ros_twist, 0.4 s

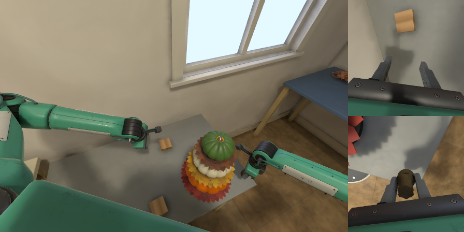R 494 -264 79, 0 0 -100, 91 -40 0, 37. L 496 261 176, 37 1 -93, -91 -22 -36, 61. Base. Camera 133 20 791, 67 17 -72, 24 -97 0

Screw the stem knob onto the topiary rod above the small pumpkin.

right_twist: {linear: {x: 0.000, y: 0.000, z: 0.157}, angular: {x: 0.00, y: 0.00, z: 0.00}}
right_gripper: {position: 0.031}
left_twist: {linear: {x: 0.000, y: 0.000, z: 0.000}, angular: {x: 0.00, y: 0.00, z: 0.00}}
left_gripper: {position: 0.061}
cmd_vel: {linear: {x: 0.000, y: 0.000}, angular: {z: 0.000}}
